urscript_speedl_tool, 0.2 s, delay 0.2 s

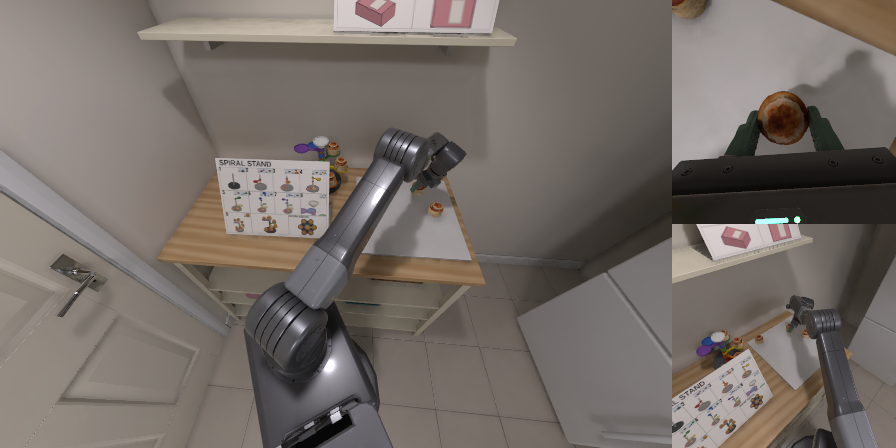R 363 656 756, -16 93 34, 91 1 41, 52. Base. Head -24 50. Camera 1578, 0 77 64, 100 0 0

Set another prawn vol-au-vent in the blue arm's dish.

speedl(in_tool([0.168, -0.067, -0.149, 0.00, 0.04, -0.04]), a=5)
rq_move(136)
set_base([0.000, 0.000, 0.00])
set_head([0.00, 0.00])
